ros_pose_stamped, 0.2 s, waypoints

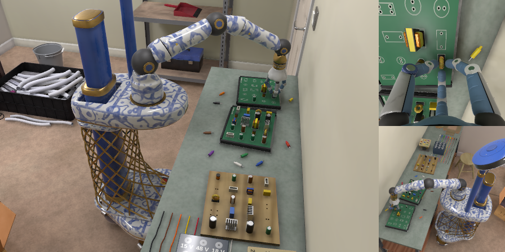R 616 292 53, 1 9 -100, 90 -44 -3, 17, tips 0 -16 146, 14 8 147, -14 8 147. Base. Camera 517 -1204 940, -17 78 -61, 98 22 0
pose: {position: {x: 0.6164, y: 0.2924, z: 0.0527}, orientation: {x: -0.848, y: -0.528, z: -0.030, w: 0.034}}
gripper: {position: 0.0172}
thumb: {thumb_x: 0.0000, thumb_y: -0.0164, thumb_z: 0.1464}
index: {index_x: 0.0145, index_y: 0.0084, index_z: 0.1466}
middle: {middle_x: -0.0145, middle_y: 0.0084, middle_z: 0.1465}
base: {forward: 0.0000, left: 0.0000, turn_left: 0.000}

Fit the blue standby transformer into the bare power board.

pose: {position: {x: 0.6153, y: 0.2846, z: 0.0749}, orientation: {x: -0.848, y: -0.528, z: -0.030, w: 0.034}}
gripper: {position: 0.0246}
thumb: {thumb_x: 0.0000, thumb_y: -0.0214, thumb_z: 0.1464}
index: {index_x: 0.0185, index_y: 0.0104, index_z: 0.1466}
middle: {middle_x: -0.0185, middle_y: 0.0104, middle_z: 0.1465}
base: {forward: 0.0000, left: 0.0010, turn_left: 0.000}
